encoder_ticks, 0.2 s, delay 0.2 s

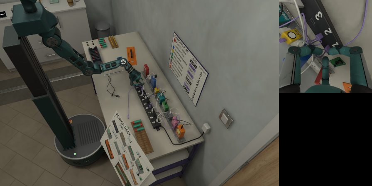R joints 1 22 72 -48 -60 -101, 614 -100 66, 35 -12 -93, -41 87 -27, 19, tips 0 -18 136, 15 9 136, -16 9 136. Torso joints 784. Base. Camera 221 -1145 1298, 22 60 -77, 94 -34 1
2063,2301,2872,1505,1364,895,19,0,-18,136,15,9,136,-16,9,136,784,0,0,2048

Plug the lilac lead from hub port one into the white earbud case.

2053,2269,3032,1544,1267,799,19,0,-18,136,15,9,136,-15,9,136,784,0,0,2048
